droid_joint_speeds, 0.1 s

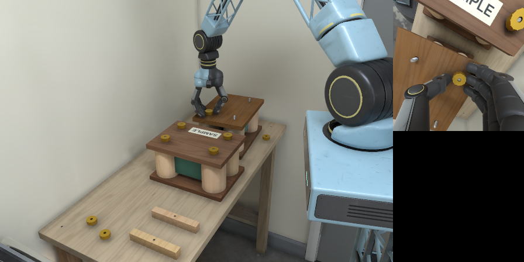R joints 52 42 8 103 -10 36 -47, 519 -475 175, -1 1 -100, 99 16 -1, 31, tips 0 -28 176, 30 25 178, 0 27 178, -30 24 178. Torso joints 624. Base. Camera 245 782 754, 22 -86 -47, -97 -24 -3

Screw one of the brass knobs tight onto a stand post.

[0.00, -0.01, -0.01, 0.02, 0.01, -0.01, 0.03, 0.82, 0.000, 0.012, 0.000, 0.000, -0.010, -0.001, 0.000, 0.000, 0.000, 0.000, -0.015, 0.000, 0.000, 0.000, 0.000, 0.00]
